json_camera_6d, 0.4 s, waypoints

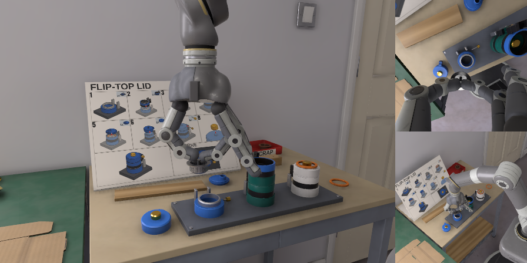R 3 54 529, 0 97 22, 99 4 -15, 0, tips 0 -13 158, 30 97 176, 0 9 160, -30 104 173. Base. Camera 303, 0 -97 -22
{"arm": {"position": [0.003, 0.054, 0.529], "rotation": [0.155, -0.221, 0.963, 0.988, 0.039, -0.150], "gripper": 0.000, "thumb": [0.000, -0.013, 0.158], "index": [0.030, 0.097, 0.176], "middle": [0.000, 0.009, 0.160], "ring": [-0.030, 0.104, 0.173]}, "base": [0.000, 0.000, 0.000]}

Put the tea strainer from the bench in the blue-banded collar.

{"arm": {"position": [0.090, 0.024, 0.565], "rotation": [0.154, -0.221, 0.963, 0.988, 0.033, -0.151], "gripper": 0.000, "thumb": [0.000, -0.007, 0.154], "index": [0.030, 0.096, 0.176], "middle": [0.000, 0.000, 0.155], "ring": [-0.030, 0.108, 0.170]}, "base": [0.000, 0.000, 0.000]}
